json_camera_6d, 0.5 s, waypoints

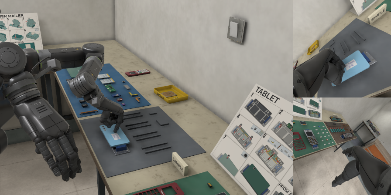R -192 131 650, -3 91 42, 81 26 -52, 96, tips 15 -12 123, 21 106 124, 4 106 125, -13 107 122, -28 104 102. L -126 123 1170, -2 91 42, -91 15 -38, 0, tips 21 -44 80, 17 -52 125, 6 -44 74, -10 -40 66, -22 -39 60. Base. Camera 647, 2 -91 -42
{"right": {"position": [-0.192, 0.131, 0.650], "rotation": [0.579, -0.329, 0.746, 0.815, 0.262, -0.517], "gripper": 0.096, "thumb": [0.015, -0.012, 0.123], "index": [0.021, 0.106, 0.124], "middle": [0.004, 0.106, 0.125], "ring": [-0.013, 0.107, 0.122], "little": [-0.028, 0.104, 0.102]}, "left": {"position": [-0.126, 0.123, 1.170], "rotation": [0.404, 0.388, -0.828, -0.915, 0.148, -0.376], "gripper": 0.000, "thumb": [0.021, -0.044, 0.080], "index": [0.017, -0.052, 0.125], "middle": [0.006, -0.044, 0.074], "ring": [-0.010, -0.040, 0.066], "little": [-0.022, -0.039, 0.060]}, "base": [0.000, 0.000, 0.000]}

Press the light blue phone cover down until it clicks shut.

{"right": {"position": [-0.192, 0.130, 0.650], "rotation": [0.579, -0.328, 0.746, 0.815, 0.262, -0.517], "gripper": 0.096, "thumb": [0.015, -0.012, 0.123], "index": [0.021, 0.106, 0.124], "middle": [0.004, 0.106, 0.125], "ring": [-0.013, 0.107, 0.122], "little": [-0.028, 0.104, 0.102]}, "left": {"position": [-0.179, 0.058, 1.123], "rotation": [0.403, 0.389, -0.829, -0.915, 0.148, -0.375], "gripper": 0.000, "thumb": [0.021, -0.045, 0.080], "index": [0.017, -0.048, 0.124], "middle": [0.006, -0.043, 0.075], "ring": [-0.010, -0.040, 0.067], "little": [-0.022, -0.039, 0.060]}, "base": [0.000, 0.000, 0.000]}
